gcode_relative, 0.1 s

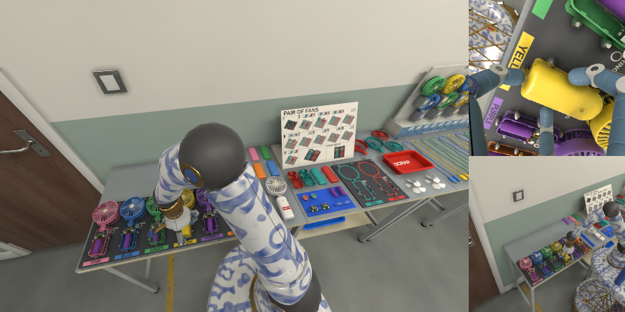R 337 271 29, 1 1 -100, 100 0 1, 56, tips 0 -36 138, 31 18 138, -32 18 138. Base. Camera 19 135 730, 68 -14 -72, -20 -98 0

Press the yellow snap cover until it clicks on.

G91 G1 X0.0 Y0.0 Z0.0 A0.0 B0.0 C0.0 S57.0
